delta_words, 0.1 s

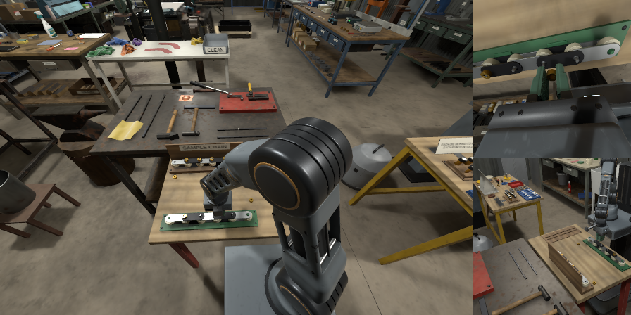R -63 628 287, 0 100 0, 100 0 5, 16. Base. Camera 724, 0 75 66, 100 0 0

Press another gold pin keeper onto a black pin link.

R right 37 up 2 away 2 tipaway 0 close 8 B500500500
